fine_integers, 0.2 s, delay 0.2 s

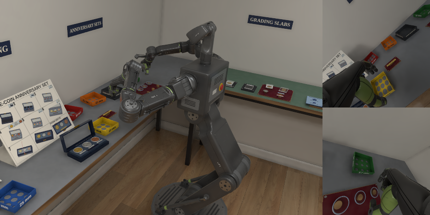R 613 -286 116, -2 -5 -100, 82 -57 1, 34, tips 15 13 109, 15 80 110, 6 44 74, -10 41 66, -21 40 59. L 382 281 202, -1 0 -100, -100 0 1, 77, tips 15 -1 125, 24 -93 125, 6 -93 126, -10 -40 66, -22 -39 60. Base. Camera -632 1525 944, 46 -77 -45, -84 -54 6
61324,-28583,11628,27529,14405,-663,3358,1532,1334,10933,1524,8027,11002,646,4358,7379,-977,4065,6576,-2110,3959,5950,38206,28093,20185,22163,-22192,-64,7658,1470,-120,12454,2378,-9254,12538,582,-9303,12550,-961,-4009,6598,-2170,-3894,5972,0,0,0

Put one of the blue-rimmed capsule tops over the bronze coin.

61347,-33868,7448,25402,18074,-42,3371,1526,1322,10938,1480,8036,11000,647,4426,7317,-978,4065,6575,-2088,3961,5964,38174,27968,20227,22170,-22196,-68,7627,1473,-112,12455,2376,-9203,12510,581,-9321,12551,-965,-4006,6578,-2155,-3895,5923,1,1,0
